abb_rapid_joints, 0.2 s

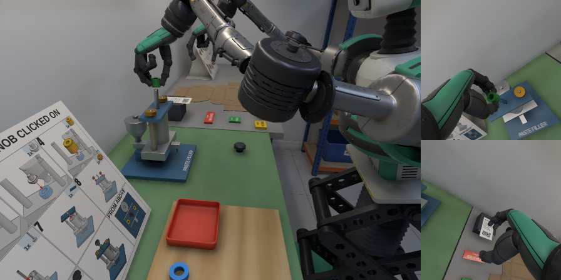R joints 105 50 -62 97 -112 95 -137, 586 -227 273, 0 -1 -100, 100 -6 0, 60, tips 15 9 124, 24 84 126, 6 84 125, -10 40 67, -21 39 60. L joints 113 23 -76 77 64 -91 57, 643 65 253, 0 0 -100, -99 -12 0, 17, tips 15 -29 124, 24 -62 126, 6 -61 125, -10 -42 56, -22 -42 51. Torso joints 180. Base. Camera 358 685 422, 19 -87 -46, -98 -22 2
T_ROB_R: MoveAbsJ [105.5,50.1,-61.7,97.0,-112.1,95.4,-136.6], vmax, fine, tool0;
T_ROB_R: g_MoveTo 60.0;
T_ROB_R: Set_thumb [15.0,9.3,124.4];
T_ROB_R: Set_index [23.6,84.2,125.6];
T_ROB_R: Set_middle [6.1,84.2,125.2];
T_ROB_R: Set_ring [-9.9,40.3,66.5];
T_ROB_R: Set_little [-21.3,39.1,60.1];
T_ROB_L: MoveAbsJ [113.2,22.8,-76.3,76.8,64.1,-90.8,57.3], vmax, fine, tool0;
T_ROB_L: g_MoveTo 16.8;
T_ROB_L: Set_thumb [15.2,-29.4,124.0];
T_ROB_L: Set_index [23.7,-61.7,125.6];
T_ROB_L: Set_middle [6.3,-60.6,124.9];
T_ROB_L: Set_ring [-9.7,-41.7,56.4];
T_ROB_L: Set_little [-21.8,-41.6,51.1];
Set_torso [180.3];
Set_base [0.0,0.0,0.0];

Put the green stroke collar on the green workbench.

T_ROB_R: g_MoveTo 60.4;
T_ROB_R: Set_thumb [15.1,8.9,124.4];
T_ROB_R: Set_index [23.5,84.5,125.6];
T_ROB_R: Set_middle [6.0,83.9,125.3];
T_ROB_R: Set_ring [-9.9,40.3,66.6];
T_ROB_R: Set_little [-21.0,39.1,60.2];
T_ROB_L: MoveAbsJ [113.2,22.9,-76.3,77.0,64.0,-90.9,57.5], vmax, fine, tool0;
T_ROB_L: g_MoveTo 1.3;
T_ROB_L: Set_thumb [16.3,-41.9,120.8];
T_ROB_L: Set_index [22.4,-53.9,123.4];
T_ROB_L: Set_middle [6.2,-55.0,122.4];
T_ROB_L: Set_ring [-10.3,-42.2,56.0];
T_ROB_L: Set_little [-21.5,-41.7,50.9];
Set_base [0.0,0.1,0.0];
